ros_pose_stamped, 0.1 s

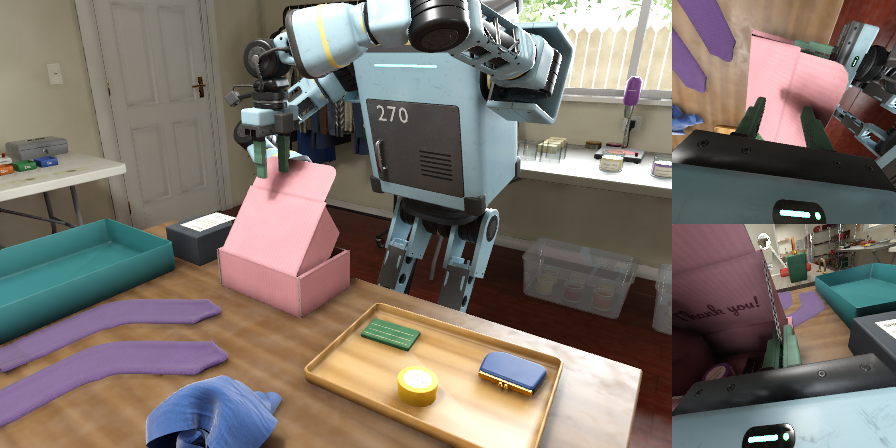R 473 -144 912, 99 12 -10, 12 -99 2, 2. L 479 -67 1050, 1 -2 -100, -99 -10 -1, 50. Base. Camera 1064 647 1277, -69 -64 -35, -68 74 -1
right_pose: {position: {x: 0.4733, y: -0.1437, z: 0.9121}, orientation: {x: -0.739, y: -0.053, z: -0.671, w: 0.033}}
right_gripper: {position: 0.0019}
left_pose: {position: {x: 0.4793, y: -0.0665, z: 1.0504}, orientation: {x: 0.743, y: -0.670, z: 0.009, w: 0.005}}
left_gripper: {position: 0.0503}
base: {forward: 0.0000, left: 0.0000, turn_left: 0.000}

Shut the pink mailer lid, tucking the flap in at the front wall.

right_pose: {position: {x: 0.4737, y: -0.1444, z: 0.9100}, orientation: {x: -0.743, y: -0.054, z: -0.666, w: 0.030}}
right_gripper: {position: 0.0004}
left_pose: {position: {x: 0.4656, y: -0.0658, z: 1.0332}, orientation: {x: 0.740, y: -0.672, z: 0.007, w: 0.004}}
base: {forward: 0.0001, left: -0.0001, turn_left: 0.000}
